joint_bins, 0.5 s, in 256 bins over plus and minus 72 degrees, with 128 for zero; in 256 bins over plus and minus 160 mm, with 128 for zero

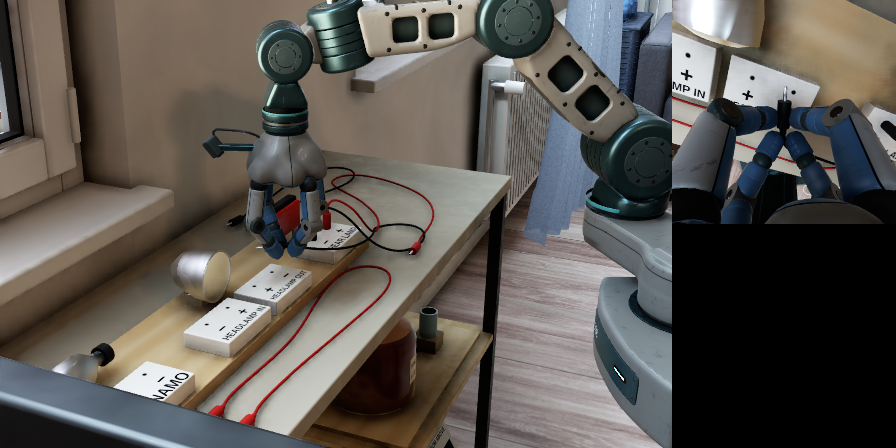R joints 73 -79 38 67 0 75 146, 581 -103 91, 0 0 -100, -76 -65 0, 16, tips 0 -20 157, 19 0 158, 0 15 156, -14 0 155. Torso joints 435. Base. Camera 517 1042 576, 0 -93 -37, -100 0 0

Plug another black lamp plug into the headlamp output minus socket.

134 117 123 139 134 118 148 2 128 128 128 128 128 128 128 128 128 128 128 128 128 128 128 128
